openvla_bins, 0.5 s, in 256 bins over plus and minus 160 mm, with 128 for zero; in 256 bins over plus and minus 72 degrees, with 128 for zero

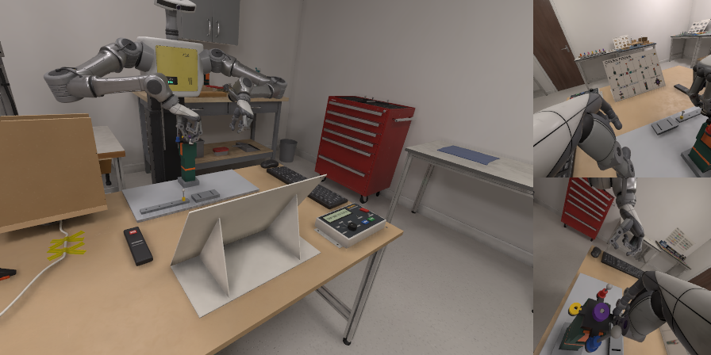R -308 -157 1055, -7 91 42, 95 -6 29, 0, tips 17 41 133, 25 56 135, 4 57 134, -11 46 60. L -140 -209 1174, -41 90 14, -60 -38 70, 20, tips 15 -25 122, 17 -76 124, 7 -47 80, -11 -43 71. Base. Camera 557, 10 -90 -42

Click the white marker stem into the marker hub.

128 123 125 128 128 128 34 125 106 136 130 144 132 129 146 133 128 127 135 128 128 128 128 128 128 51 128 128 128 128 128 128 128 128 128 128 128 128 128 128 128
